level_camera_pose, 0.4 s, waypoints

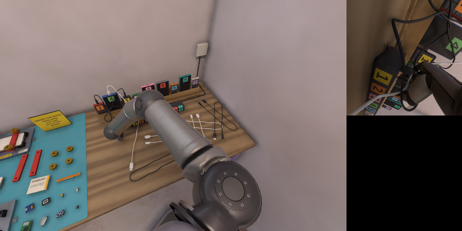R -179 581 502, 77 40 49, -47 -16 87, 0, tips 11 32 90, 16 45 92, 6 38 53, -9 37 47. Base. Head -48 51. Camera 1486, 0 77 63, 100 0 0
R455645376577540549453484587000t500500500i500500500m500500500r500500500 B500500500 E500500

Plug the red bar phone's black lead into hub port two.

R455650375575543550454480587000t509526479i507474475 E501500
